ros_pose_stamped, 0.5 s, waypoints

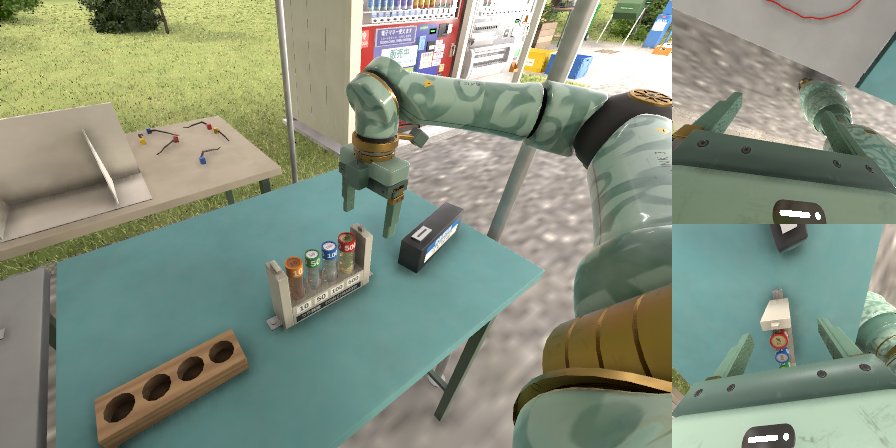R 451 -411 170, 1 1 -100, -100 5 -1, 90. L 337 460 323, 0 0 -100, 0 -100 0, 110. Base. Head -44 38. Camera 166 -60 499, 57 -55 -61, -69 -72 0
right_pose: {position: {x: 0.4514, y: -0.4106, z: 0.1695}, orientation: {x: -0.688, y: 0.726, z: 0.001, w: 0.008}}
right_gripper: {position: 0.0897}
left_pose: {position: {x: 0.3374, y: 0.4598, z: 0.3231}, orientation: {x: 1.000, y: 0.000, z: 0.000, w: 0.001}}
left_gripper: {position: 0.1100}
base: {forward: 0.0000, left: 0.0000, turn_left: 0.000}
head: {pan: -0.762, tilt: 0.656}

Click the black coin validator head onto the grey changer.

right_pose: {position: {x: 0.4116, y: -0.5834, z: 0.1001}, orientation: {x: -0.727, y: 0.686, z: -0.001, w: 0.005}}
left_pose: {position: {x: 0.3376, y: 0.4596, z: 0.3231}, orientation: {x: 1.000, y: 0.000, z: 0.000, w: 0.000}}
base: {forward: 0.0000, left: 0.0001, turn_left: 0.000}
head: {pan: -0.761, tilt: 0.656}
